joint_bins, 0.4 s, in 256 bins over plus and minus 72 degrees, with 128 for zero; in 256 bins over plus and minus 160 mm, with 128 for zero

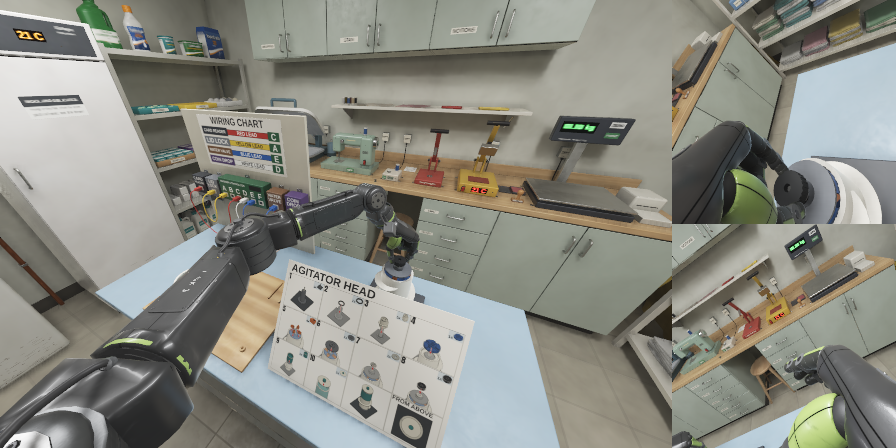R joints 65 104 -45 113 -58 37 -121, 442 -366 470, 40 83 -38, 90 -44 -4, 96, tips 15 -12 123, 21 106 124, 4 106 125, -13 107 122, -28 104 102. L joints 85 23 -79 61 94 -61 -23, 632 71 216, 1 1 -100, -54 84 1, 16, tips 16 -25 124, 15 -68 125, 7 -45 63, -10 -43 56, -22 -42 51. Torso joints 454. Base. Camera 105 34 645, 77 35 -53, 41 -91 0

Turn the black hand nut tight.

128 128 128 128 128 128 128 255 128 128 128 128 128 128 128 128 128 128 128 128 128 128 128 127 126 130 123 132 124 117 5 126 142 135 125 114 136 128 128 128 128 128 128 128 128 128 128 128 128 128
